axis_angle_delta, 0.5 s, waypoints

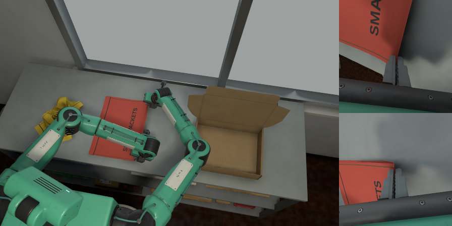R 760 -113 30, 18 45 -88, 8 -89 -44, 2. L 441 -116 30, 0 43 -90, 0 -90 -43, 3. Base. Camera 5 -367 1457, 45 8 -89, 17 -98 0

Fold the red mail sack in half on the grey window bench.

right position: 0.1 0.2 0.0; rotation: -0.96 -0.22 -0.17 0.4; gripper: 0.0
left position: 0.0 0.2 0.0; gripper: 0.4
base: 0.0 -0.1 0.0
